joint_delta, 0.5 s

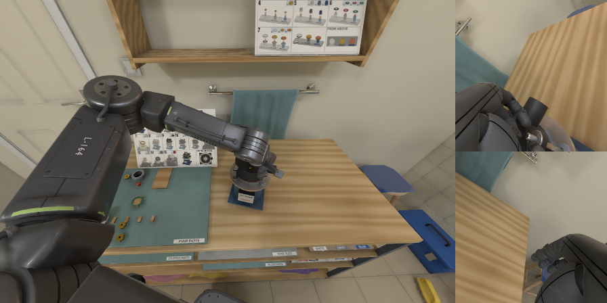R joints 26 107 -4 119 98 -69 29, 419 -385 382, 0 0 -100, 100 0 0, 81, tips 13 -10 103, 18 89 104, 3 90 105, -11 90 102, -24 88 86. L joints 108 28 -111 116 60 -58 78, 492 7 209, 0 0 -100, -93 38 0, 14, tips 15 -20 91, 14 -58 91, 5 -36 61, -9 -34 52, -18 -34 47. Torso joints 715. Base. Head 18 42. Camera 133 24 612, 71 23 -67, 31 -95 0

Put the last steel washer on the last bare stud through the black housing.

R501500499500500500500500 L518504512501530492484501t500500500i500500500m500500501r500500503l501500502 B500500500
